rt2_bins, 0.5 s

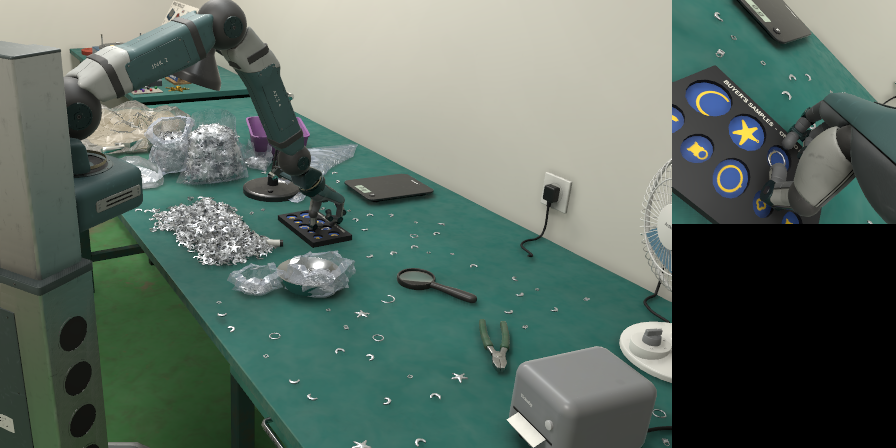R 620 -244 10, 2 4 -100, 88 -48 0, 12, tips 17 28 106, 18 65 108, 6 44 67. Base. Camera -850 -986 715, 83 40 -39, 45 -89 5

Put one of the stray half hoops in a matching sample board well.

0 124 106 145 122 129 128 223 128 128 128 127 129 128 128 127 132 128 128 128
